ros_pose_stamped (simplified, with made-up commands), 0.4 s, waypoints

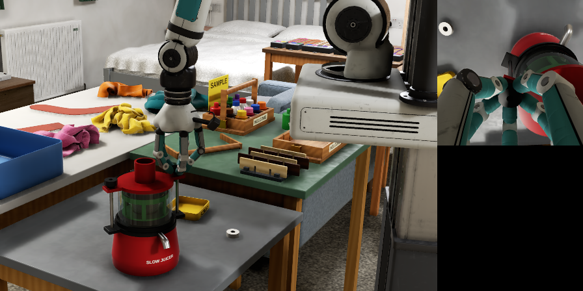R 428 -49 219, 0 0 -100, 98 21 0, 20, tips 0 -19 145, 18 -6 146, 10 15 146, -11 14 146, -17 -6 146. Base. Camera 100 1291 712, 16 -94 -31, -98 -18 3
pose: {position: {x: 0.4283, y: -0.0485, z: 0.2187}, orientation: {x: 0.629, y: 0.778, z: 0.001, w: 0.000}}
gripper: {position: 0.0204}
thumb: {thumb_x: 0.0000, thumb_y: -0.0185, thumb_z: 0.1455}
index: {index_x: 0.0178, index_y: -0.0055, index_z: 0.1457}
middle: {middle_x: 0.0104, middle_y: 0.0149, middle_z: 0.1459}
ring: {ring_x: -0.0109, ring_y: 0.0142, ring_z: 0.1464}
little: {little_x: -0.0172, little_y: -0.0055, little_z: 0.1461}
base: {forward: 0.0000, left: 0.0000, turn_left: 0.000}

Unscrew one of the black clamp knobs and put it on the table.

pose: {position: {x: 0.4281, y: -0.0483, z: 0.2205}, orientation: {x: 0.244, y: 0.970, z: 0.001, w: 0.000}}
gripper: {position: 0.0057}
thumb: {thumb_x: 0.0000, thumb_y: 0.0003, thumb_z: 0.1342}
index: {index_x: -0.0090, index_y: 0.0023, index_z: 0.1272}
middle: {middle_x: -0.0057, middle_y: -0.0083, middle_z: 0.1278}
ring: {ring_x: 0.0073, ring_y: -0.0099, ring_z: 0.1260}
little: {little_x: 0.0106, little_y: 0.0039, little_z: 0.1261}
base: {forward: -0.0002, left: 0.0003, turn_left: 0.000}
